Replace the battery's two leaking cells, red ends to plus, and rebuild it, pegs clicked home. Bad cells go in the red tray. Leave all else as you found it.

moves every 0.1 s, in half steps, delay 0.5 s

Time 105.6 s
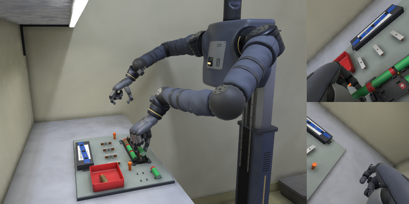C514 R458582582500600500405500470037t515511613i515583614m507544574r490540566l479539560e524515653 L487603484506600497595495530004t515466624i516438625m507455562r490458556l478459551e549545416

hold
hold
L503512499
L504522500498500499500
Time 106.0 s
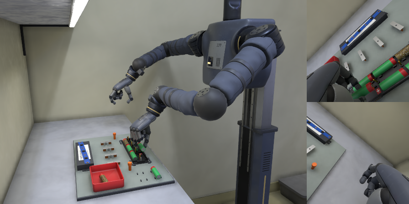C514 R458582582500600500405500470037t515511613i515583614m507544574r490540566l479539560e524515653 L487605496508600495595494530004t515466624i516438625m507455562r490458556l478459551e541549427

L504526500
L503524499
L501522498
L501520498
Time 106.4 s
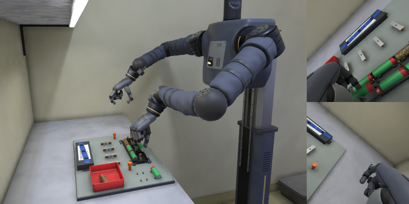C514 R458582582500600500405500470037t515511613i515583614m507544574r490540566l479539560e524515653 L487605496508600495595494530004t515466624i516438625m507455562r490458556l478459551e541549428

L501514498502500501500
L500508500504500501500
L499504497506500502500
L501504498507500503500
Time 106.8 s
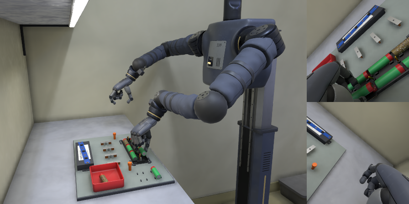C514 R458582582500600500405500470037t515511613i515583614m507544574r490540566l479539560e524515653 L488610496508599494595494530004t515466624i516438625m507455562r490458556l478459551e541551429

L501504498
hold
hold
Lt501492498i501509497r500499500
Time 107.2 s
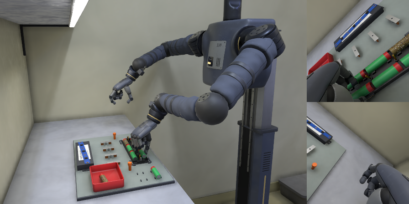C514 R458582582500600500405500470037t515511613i515583614m507544574r490540566l479539560e524515653 L487612496508600496595494530004t515466624i516438625m507455562r490458556l478459551e542552429

Lt500497499i500503499
Lt500501500i500499500r500501500
Lt500502500i500498500r500501500
L501500498
L501484498e479492515
